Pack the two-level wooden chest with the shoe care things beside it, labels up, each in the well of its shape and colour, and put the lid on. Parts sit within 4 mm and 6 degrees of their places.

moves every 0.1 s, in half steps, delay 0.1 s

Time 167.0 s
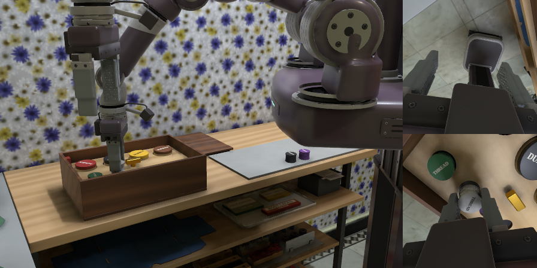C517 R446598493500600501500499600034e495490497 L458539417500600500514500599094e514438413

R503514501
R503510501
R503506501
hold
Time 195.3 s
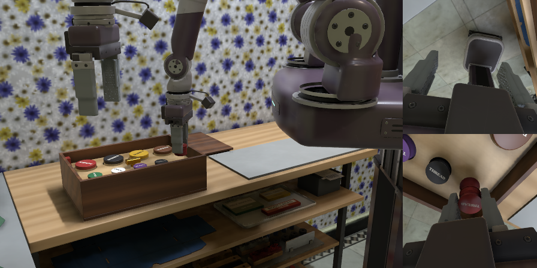C517 R485592516499600501526500597034e512470511 L459539417500600500514500599094e514438413

R504522500
R503528501
R502528499
R502524499
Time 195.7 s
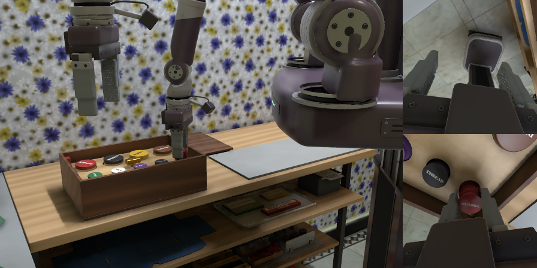C517 R485597516500600501525500597034e509475512 L459539417500600500514500599094e514438413

R503516501
R503510501
R502506499
hold
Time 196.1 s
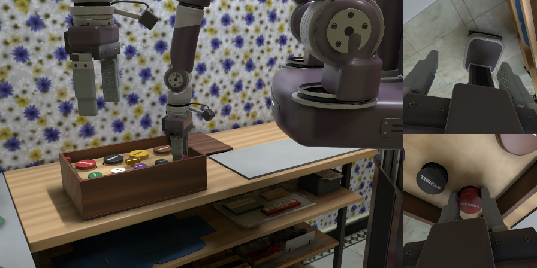C517 R485601516500600501525500597034e508477512 L459539417500600500514500599094e514438413

hold
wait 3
R503500501
hold
hold
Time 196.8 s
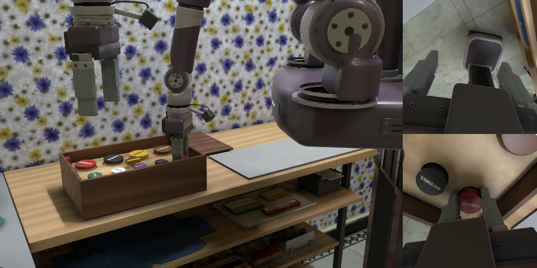C517 R485601516499600500525500597034e508477512 L459539417500600500514500599094e514438413

R504500500500502500510
R504500500500500500509
hold
R500498500
